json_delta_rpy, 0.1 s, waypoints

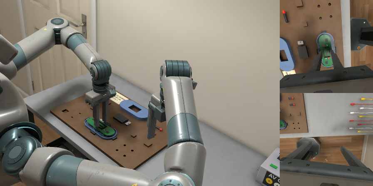R 443 -367 278, 0 0 -100, 0 -100 0, 128. L 484 92 57, 0 0 -100, -98 -19 0, 36. Base. Camera -91 -901 945, 52 66 -54, 81 -58 6

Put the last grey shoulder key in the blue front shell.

{"right": {"position": {"x": 0.1, "y": 0.4, "z": 0.1}, "rotation": {"roll": -0.1, "pitch": -0.1, "yaw": 0.0}}, "left": {"position": {"x": 60.6, "y": -18.2, "z": 3.2}, "rotation": {"roll": 0.2, "pitch": 0.2, "yaw": -0.1}}, "base": {"forward": 0.8, "left": 0.8, "turn_left": 0.0}}
